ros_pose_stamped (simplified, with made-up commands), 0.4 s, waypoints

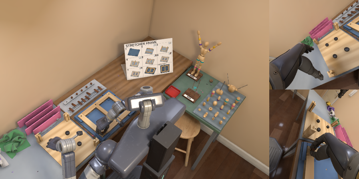R 320 10 40, 4 0 -100, 34 94 1, 6, tips 15 35 124, 24 55 125, 7 58 125, -10 43 56, -22 42 51. L 347 321 203, 0 0 -100, -100 0 0, 96, tips 15 12 123, 21 -106 124, 4 -106 125, -13 -107 122, -28 -104 102. Base. Camera -335 659 1571, 37 -54 -76, -76 -64 9
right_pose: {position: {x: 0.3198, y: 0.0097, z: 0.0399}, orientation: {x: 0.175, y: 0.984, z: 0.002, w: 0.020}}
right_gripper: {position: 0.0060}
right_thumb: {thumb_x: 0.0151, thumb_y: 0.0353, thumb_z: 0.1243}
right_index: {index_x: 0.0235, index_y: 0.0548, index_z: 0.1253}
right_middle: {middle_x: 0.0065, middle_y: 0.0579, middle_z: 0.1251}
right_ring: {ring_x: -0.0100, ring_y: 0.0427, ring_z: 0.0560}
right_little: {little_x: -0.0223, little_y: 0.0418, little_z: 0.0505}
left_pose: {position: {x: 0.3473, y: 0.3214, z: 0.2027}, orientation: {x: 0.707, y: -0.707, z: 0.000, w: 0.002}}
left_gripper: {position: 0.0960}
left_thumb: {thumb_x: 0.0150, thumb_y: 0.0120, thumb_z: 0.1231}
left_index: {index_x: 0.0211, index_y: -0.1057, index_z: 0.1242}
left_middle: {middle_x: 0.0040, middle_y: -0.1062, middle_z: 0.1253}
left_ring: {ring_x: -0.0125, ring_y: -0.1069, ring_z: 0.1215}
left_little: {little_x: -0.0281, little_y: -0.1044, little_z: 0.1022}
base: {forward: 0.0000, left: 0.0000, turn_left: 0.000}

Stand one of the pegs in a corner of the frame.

right_pose: {position: {x: 0.3200, y: 0.0093, z: 0.0383}, orientation: {x: 0.175, y: 0.984, z: 0.001, w: 0.020}}
right_gripper: {position: 0.0052}
right_thumb: {thumb_x: 0.0152, thumb_y: 0.0346, thumb_z: 0.1241}
right_index: {index_x: 0.0236, index_y: 0.0560, index_z: 0.1255}
right_middle: {middle_x: 0.0066, middle_y: 0.0592, middle_z: 0.1252}
right_ring: {ring_x: -0.0101, ring_y: 0.0428, ring_z: 0.0560}
right_little: {little_x: -0.0221, little_y: 0.0418, little_z: 0.0504}
left_pose: {position: {x: 0.3475, y: 0.3215, z: 0.2026}, orientation: {x: 0.707, y: -0.707, z: 0.000, w: 0.002}}
